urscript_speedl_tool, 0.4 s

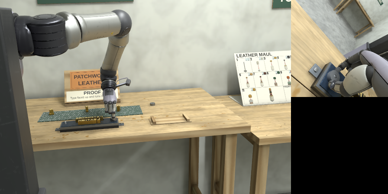R -144 401 1108, 0 100 -7, 9 -7 -99, 10, tips 10 24 104, 13 55 105, 6 37 53, -9 36 47. Base. Camera 435, -1 28 96, 100 3 0

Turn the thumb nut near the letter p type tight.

speedl(in_tool([-0.001, 0.001, 0.000, 0.00, -0.02, 0.21]), a=5)
rq_move(255)
set_thumb([0.004, 0.001, 0.000])
set_index([0.000, 0.000, 0.000])
set_middle([0.000, 0.000, 0.000])
set_ring([0.000, 0.000, 0.000])
set_base([0.000, 0.000, 0.000])
